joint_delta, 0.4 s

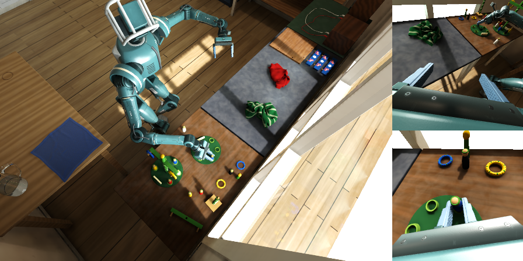R joints 34 44 -28 81 -141 52 16, 638 -392 39, 72 -2 -69, -1 -100 2, 23. L joints 55 72 -49 95 -57 62 -56, 507 289 202, 34 -75 -58, -91 -41 0, 110. Torso joints 340. Base. Camera 630 -847 1322, -10 42 -90, 95 31 4

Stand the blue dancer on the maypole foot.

R499500500500500500500523
